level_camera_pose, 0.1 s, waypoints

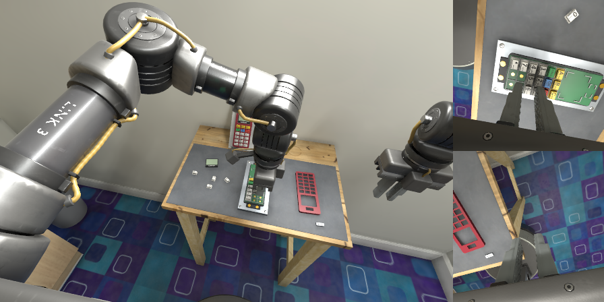R 379 431 259, 0 100 0, 96 0 -29, 18. L 96 493 315, 0 100 0, 22 0 97, 18. Base. Camera 541, 0 73 68, 100 0 0
R595608315500600500596500471018 L524623329500600500522500597018 B500500500

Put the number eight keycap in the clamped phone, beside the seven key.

R595608315500600500595500470018 L507621336500600500524500597018 B501500500
